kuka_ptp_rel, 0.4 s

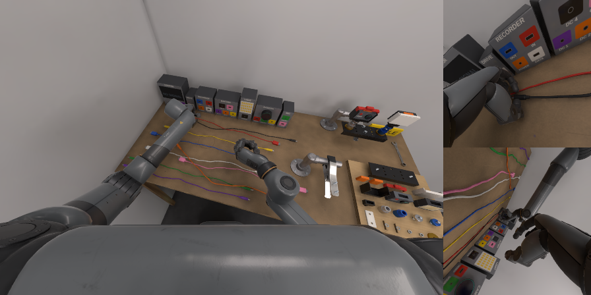R joints -26 35 -33 125 -66 -6 -3, 444 -100 960, 98 -12 -18, 13 99 2, 14, tips 24 24 124, 26 74 125, 6 35 77, -12 33 68. L joints 28 20 -30 74 10 -55 37, 687 166 820, 6 -3 -100, -100 0 -6, 5, tips 17 -33 107, 26 -65 108, 6 -44 75, -13 -40 67. Torso joints 699. Base. Head 0 58. Camera 118 0 1440, 53 0 -85, 0 -100 0

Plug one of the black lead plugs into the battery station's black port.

R: GRIP(14.1)
L: GRIP(2.7)
L: SET_thumb({thumb_x 0.1, thumb_y -3.4, thumb_z 0.1})
